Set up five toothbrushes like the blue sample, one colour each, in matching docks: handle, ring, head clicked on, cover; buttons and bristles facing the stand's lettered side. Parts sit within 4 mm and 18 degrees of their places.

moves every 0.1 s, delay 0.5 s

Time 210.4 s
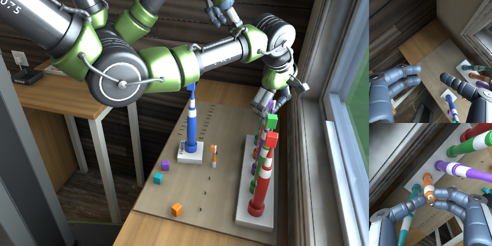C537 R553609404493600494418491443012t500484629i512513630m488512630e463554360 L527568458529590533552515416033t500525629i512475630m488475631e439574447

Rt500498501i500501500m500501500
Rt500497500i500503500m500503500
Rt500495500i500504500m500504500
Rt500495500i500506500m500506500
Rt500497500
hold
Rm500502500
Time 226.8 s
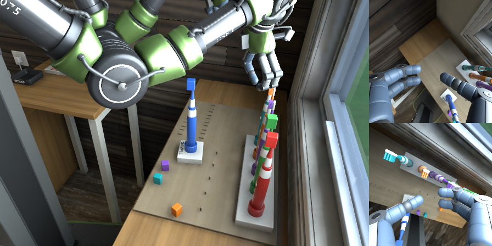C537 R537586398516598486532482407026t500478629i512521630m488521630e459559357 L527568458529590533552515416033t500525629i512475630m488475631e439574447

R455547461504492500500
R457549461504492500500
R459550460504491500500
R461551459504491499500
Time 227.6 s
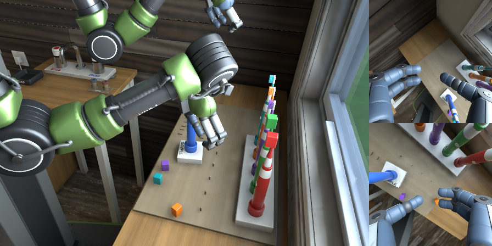C537 R505613374518598499550490414026t500478629i512521630m488521630e422576338 L527568458529590533552515416033t500525629i512475630m488475631e439574447

R483543478508484499500
R490532488506487499500
R496518496504491499500
hold
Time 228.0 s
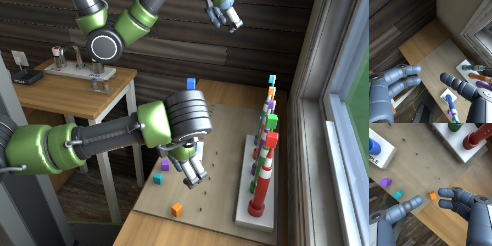C537 R494630362518598508561495421026t500478629i512521630m488521630e409578334 L527568458529590533552515416033t500525629i512475630m488475631e439574447

R499502500
hold
hold
hold
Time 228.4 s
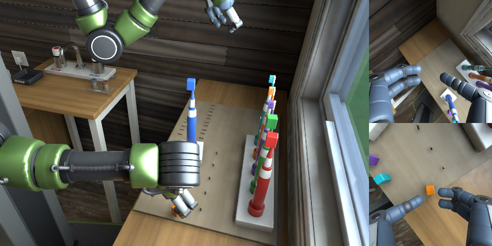C537 R490642356517597519572500431026t500478629i512521630m488521630e407578334 L527568458529589534552515416033t500525629i512475630m488475631e439574447

hold
hold
R499500501
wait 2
R499500500
hold
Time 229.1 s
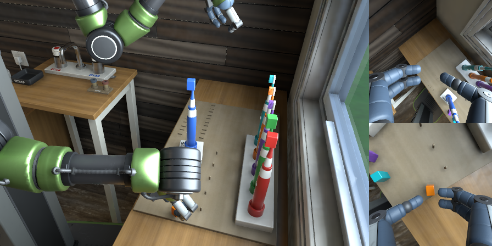C537 R490643356517597519573500432026t500478629i512521630m488521630e407578334 L527568458529589534552515416033t500525629i512475630m488475631e439574447

hold
R500505501
R501511502
R502517503499501500500
R503519504
R502517504
R502514503500500499500
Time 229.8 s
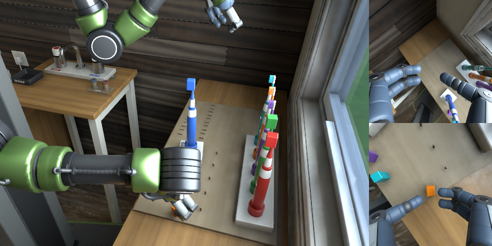C537 R490643357517597519573501432026t500478629i512521630m488521630e408578334 L527568458529589534552515416033t500525629i512475630m488475631e439574447

hold
R500504500
R499501500
hold
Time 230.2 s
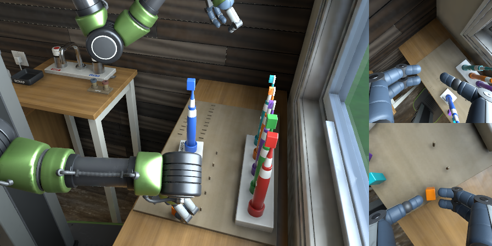C537 R491648358517597519573500432026t500478629i512521630m488521630e409578334 L527568458529589534552515416033t500525629i512475630m488475631e439574447

hold
Rt500504500i500496500m500496500
Rt500505500i500495500m500495500
Ri500495500
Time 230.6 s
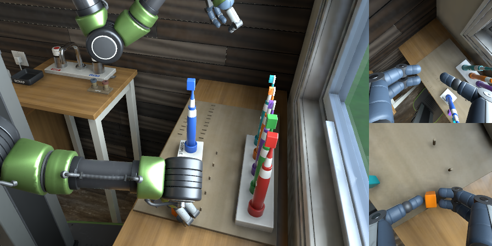C537 R491651358518597519573500432026t500478629i512521630m488521630e410578334 L527568458529589534552515416033t500525629i512475630m488475631e439574447

Rt500505500i500495500m500495500
Rt500505500i500495500m500495500
Rt500501500i500499500m500499500
Rt500502499i500499499m500499499
Rt500504497i500497498m500498498
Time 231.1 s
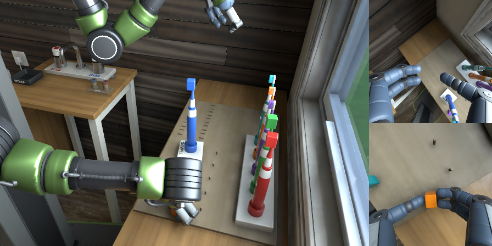C537 R491651358518597519573500432017t500483629i512517631m488517630e410578334 L527568458529589534552515416033t500525629i512475630m488475631e439574447

R499498500t500505496i500496497m500496497
R500490500500501501500i500496498m500496498
R501479501501503501500t500505497i500495498m500495498
R506464506501508502500t500505498
R512451512502512503500
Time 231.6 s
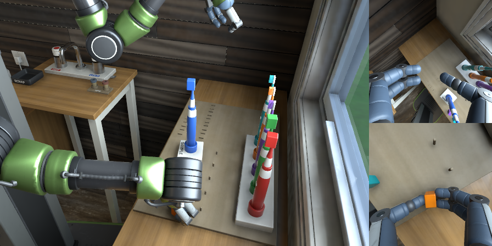C537 R491651358518597519573500432015t500484630i512516631m488516631e410578334 L527568458529589534552515416033t500525629i512475630m488475631e439574447

R519443520502514504500
R524439526503515504500
R528439530503516505500
R531440532503516505500
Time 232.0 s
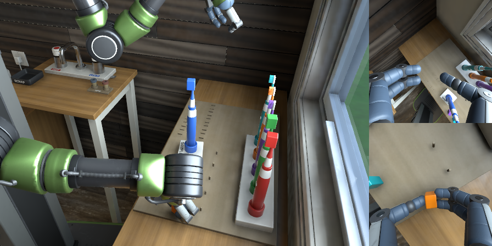C537 R492646359517597519571501429013t500485628i512515630m488515630e409578334 L527568458529589534552515416033t500525629i512475630m488475631e439574447

R533442534503517505500
R535443535503517504500
R536445536503517504500
R539446536503517505500
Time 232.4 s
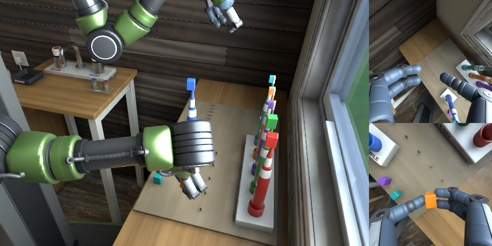C537 R499627366516597518558505419014t500485629i512515630m488515630e414577335 L527568458529589534552515416033t500525629i512475630m488475631e439574447

R541449535503518505500
R545452535503519505500
R548456534504520505500
R552459534504521505500
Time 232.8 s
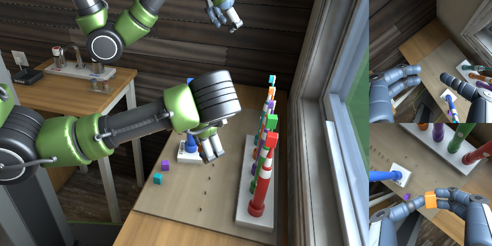C537 R510609377514597518542510410013t500485629i512515630m488515630e426576337 L527568458529589534552515416033t500525629i512475630m488475631e439574447

R555464533504522506500
R557470531504523506500
R554479527504523506500
R548488521504523505500
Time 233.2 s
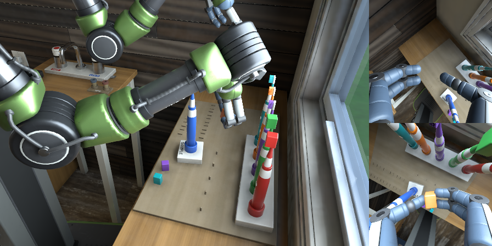C537 R525594388512598518521515403013t500485629i512515630m488515630e442570343 L527568458529589534552515416033t500525629i512475630m488475631e439574447

R534496514503520504500
R521501508502516503500
hold
R503502500
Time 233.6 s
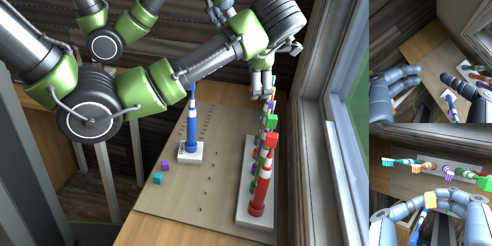C537 R543584399509598519496520402013t500485629i512515630m488515630e458561349 L527568458529589534552515416033t500525629i512475630m488475631e439574447

hold
hold
hold
hold
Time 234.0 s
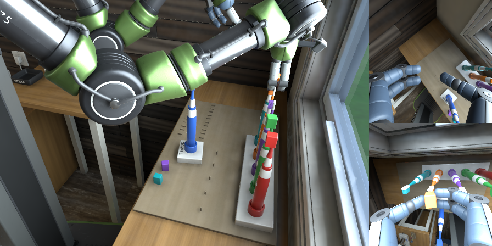C537 R552583403508598520476521405013t500485629i512515630m488515630e464557351 L527568458529590533552515416033t500525629i512475630m488475631e439574447

hold
hold
R498499498
hold
hold
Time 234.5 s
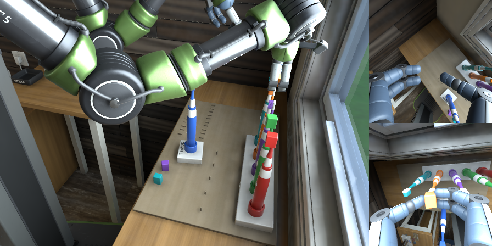C537 R553583403509598520475522406013t500485629i512515630m488515630e464557351 L527568458529590533552515416033t500525629i512475630m488475631e439574447

R498499499
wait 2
R498502500500501501500
R498504501
R498506501
R498506501
R499504501
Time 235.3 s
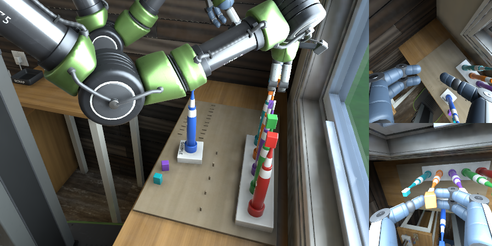C537 R553583403509598520475522406013t500485629i512515630m488515630e463557351 L527568458529590533552515416033t500525629i512475630m488475631e439574447

R499502503
R498500503
R495500503499500499500
R494500502493500496500
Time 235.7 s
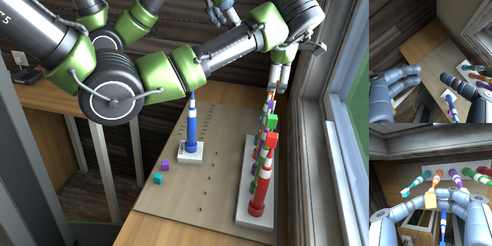C537 R552585403508598520474521406013t500485629i512515630m488515630e463557351 L527568458529590533552515416033t500525629i512475630m488475631e439574447

R495502502487500492500
R496504502483500490500
R498506502481500489500
R499509501482500490500
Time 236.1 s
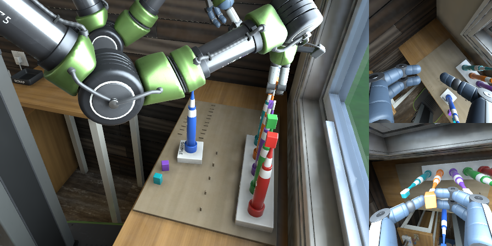C537 R552586404508598520474521406013t500485629i512515630m488515630e463557351 L527568458529590533552515416033t500525629i512475630m488475631e439574447

R499512500484500490500
R499513498489500493500
R499511498
R499507498
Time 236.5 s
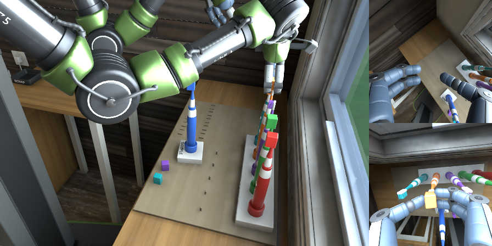C537 R551587404517598504475508403013t500485629i512515630m488515630e460559355 L527568458529589533552515416033t500525629i512475630m488475631e439574447

hold
hold
hold
hold
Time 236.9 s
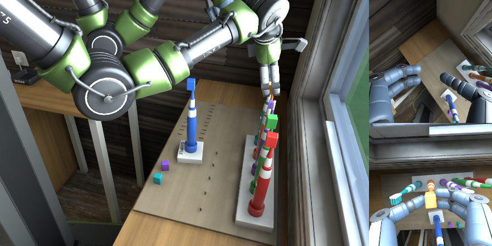C537 R552591404525596490476496403013t500485629i512515630m488515630e457560357 L527568458529590533552515416033t500525629i512475630m488475631e439574447

Rt500502499i500498499m500498499
R499499499t500500499i500499500m500499500
Rt500498500i500502500m500502500
Rt500497500i500503500m500503500
Rt500496500i500504500m500504500
Ri500504500m500504500
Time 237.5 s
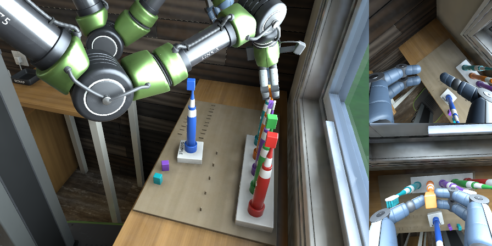C537 R552592404526596490476496403014t500484629i512515630m488515630e457560357 L527568458529590533552515416033t500525629i512475630m488475631e439574447

Rt500497500
hold
R498493499
R497483500
